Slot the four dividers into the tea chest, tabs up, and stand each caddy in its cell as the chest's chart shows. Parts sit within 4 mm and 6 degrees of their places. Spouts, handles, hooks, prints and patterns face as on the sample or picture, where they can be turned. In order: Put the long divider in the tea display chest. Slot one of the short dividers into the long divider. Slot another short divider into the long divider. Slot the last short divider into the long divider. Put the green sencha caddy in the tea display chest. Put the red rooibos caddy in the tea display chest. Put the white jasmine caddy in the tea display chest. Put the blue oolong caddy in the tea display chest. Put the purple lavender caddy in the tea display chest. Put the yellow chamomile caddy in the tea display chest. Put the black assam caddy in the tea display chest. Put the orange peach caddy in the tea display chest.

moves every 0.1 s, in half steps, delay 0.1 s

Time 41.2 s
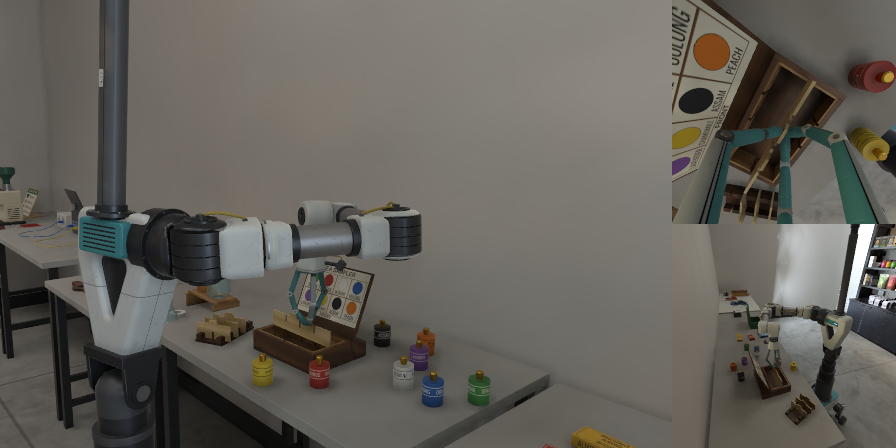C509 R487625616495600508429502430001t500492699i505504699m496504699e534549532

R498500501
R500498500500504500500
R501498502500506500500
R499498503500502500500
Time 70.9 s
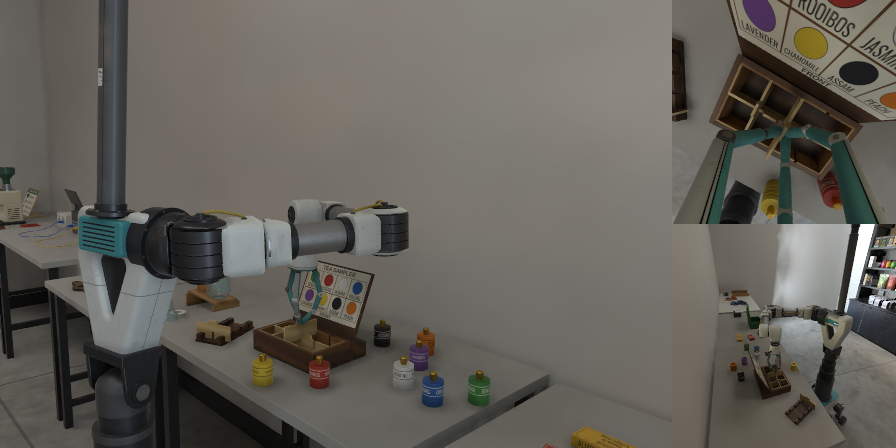C509 R482626622497600503569504427001t500492700i504505699m496505699e529549544

R497524499
R498524501
R498520501
R497518499
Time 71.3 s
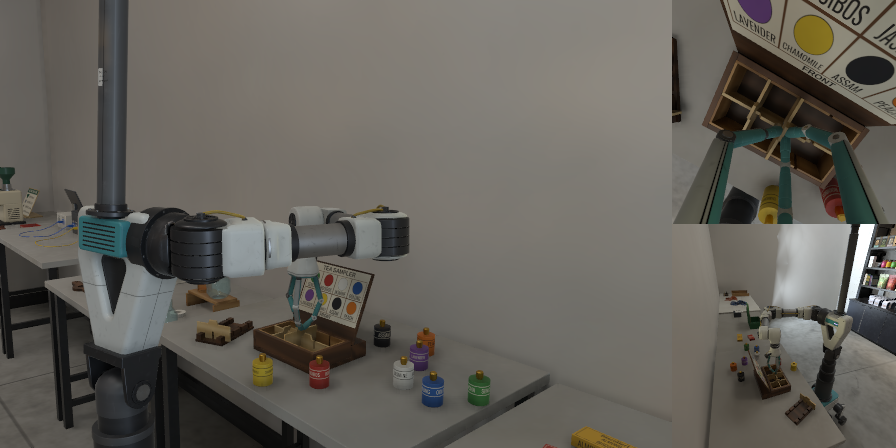C509 R483631622497600504569505427001t500492700i504505699m496505699e529552543

R496514500
R496508500t500511496i489492495m511492495
R497502499t500504499i496497499m504497499
Rt500499500i501500500m499500500
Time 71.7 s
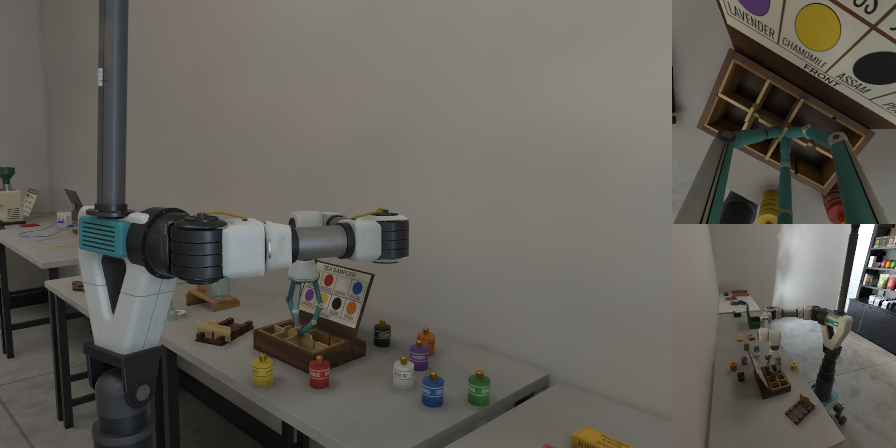C509 R482633622497600504569505427001t500492700i504505699m496505699e529553543

Rt500499500i501501500m499501500
Rt500498499i502501499m498501499
Rt500498500m498501500
Rt500495500i505502500m495502500
Rt500496500m495501500
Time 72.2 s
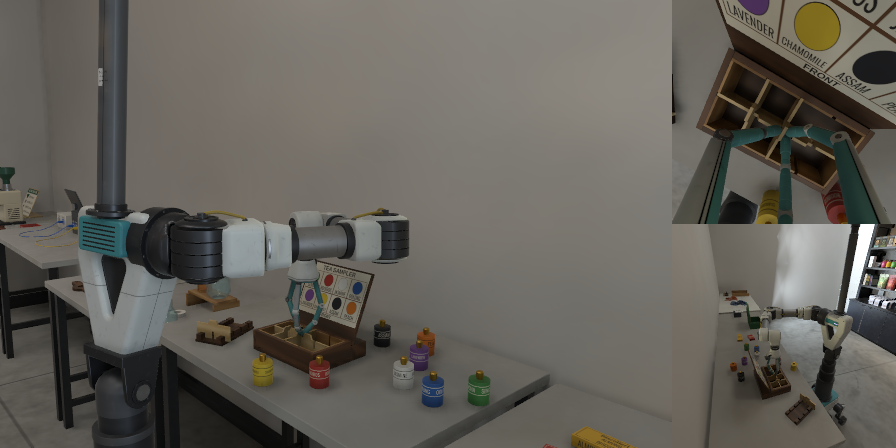C509 R483633622497600504569505427007t500489699i507506699m493507699e529553543

Ri504501501
Ri502500500m498500500
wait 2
R497496499
R497494499t500497500m499500500
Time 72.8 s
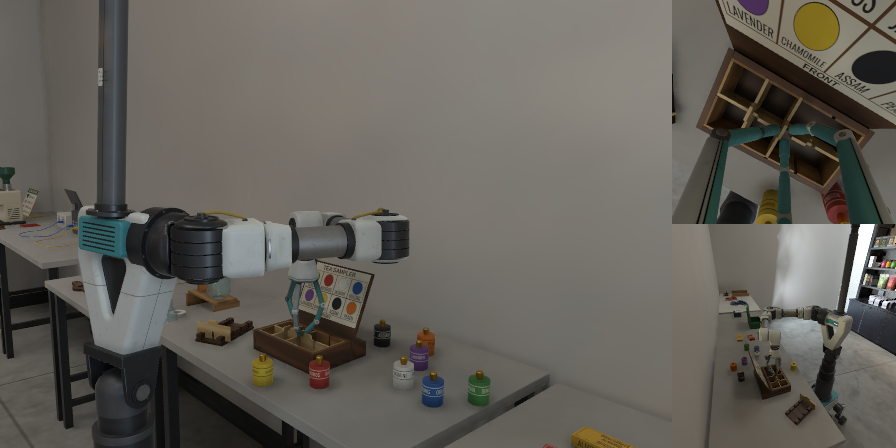C509 R483633622497600504569505427015t500487699i512508699m489508699e529553543

R499490498t500497501
R497488499
R497486499t500500501
hold
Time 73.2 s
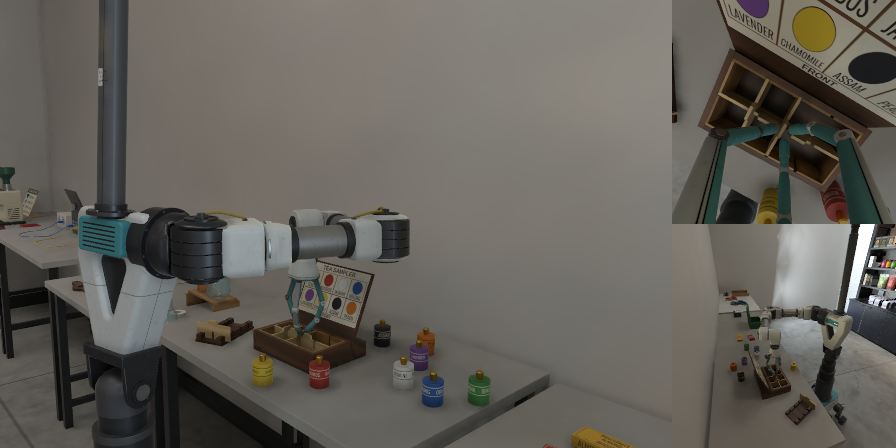C509 R483632622497600504569505427017t500483700i512508699m488508699e529553543

Rt500502499
hold
hold
R496480502t500497500i503501500m497501500
R494462501
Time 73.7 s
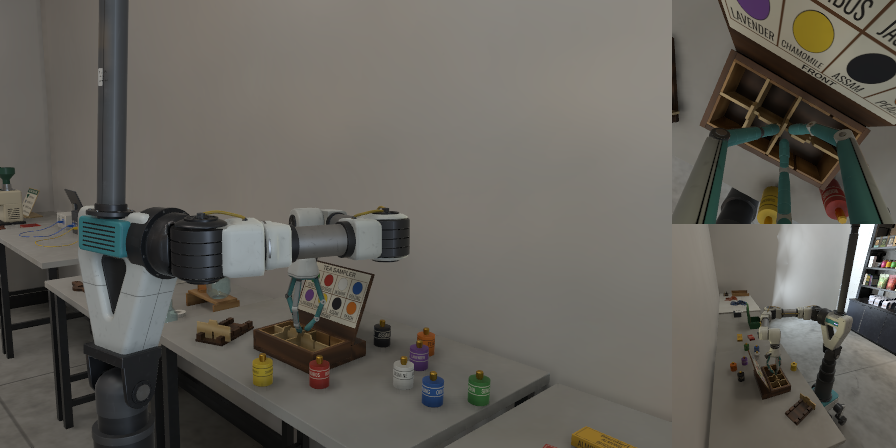C509 R483631622497600504569505427016t500486699i512508699m488508699e529552543

R483452505500504500500
R469456509500512500500e489474520
R449468518500524500500
R434478524497534499500
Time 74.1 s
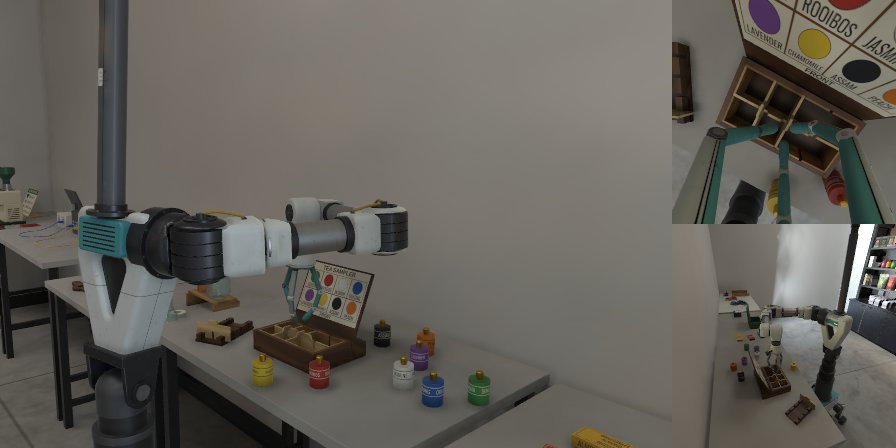C509 R479624623497600504565505424022t500483699i515509699m485509699e528549544

R422486527497540499500
R417492530497542499500
R415494531499544498500
R413494531499544498500
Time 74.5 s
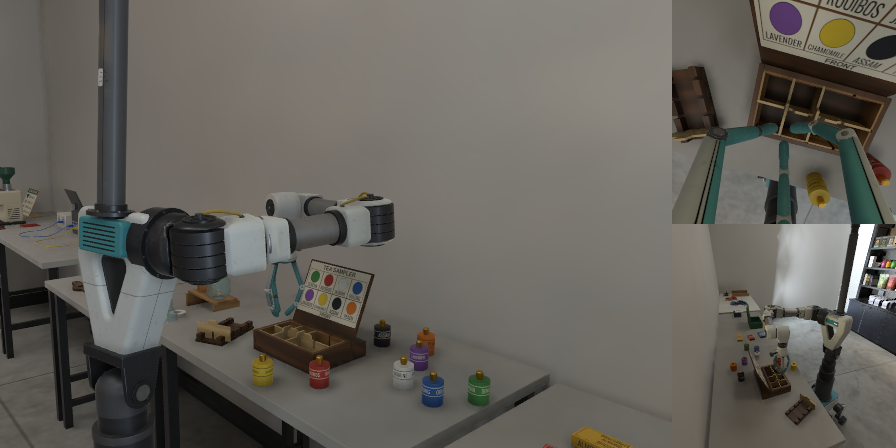C509 R466622628498600503545503411022t500483699i515509699m485509699e522546555

R413494531499544498500
R413494531498542501500
R413496531498542501500
R413496531498544501500
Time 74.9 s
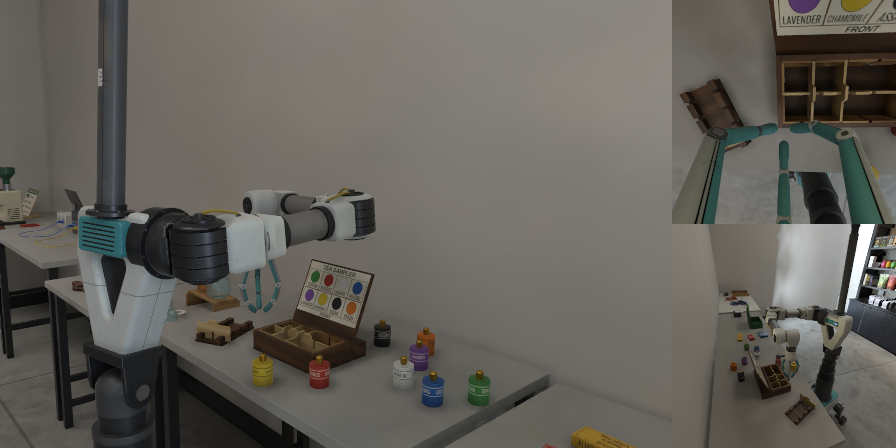C509 R451621634500600502519502402022t500483699i515509699m485509699e513545567

R413496531500544500500
R413496531500544500500
R413496531500542500500
R415498531498542501500
